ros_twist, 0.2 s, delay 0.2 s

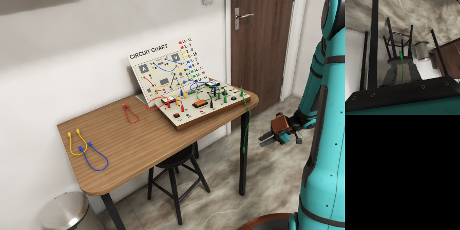R 558 -129 578, 30 70 -64, -94 35 -6, 30. Base. Camera -186 347 1298, 85 -7 -52, -17 -97 -15

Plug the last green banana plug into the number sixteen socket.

twist: {linear: {x: 0.045, y: 0.052, z: -0.099}, angular: {x: -0.25, y: 0.04, z: 0.01}}
gripper: {position: 0.030}
cmd_vel: {linear: {x: 0.000, y: 0.000}, angular: {z: 0.00}}
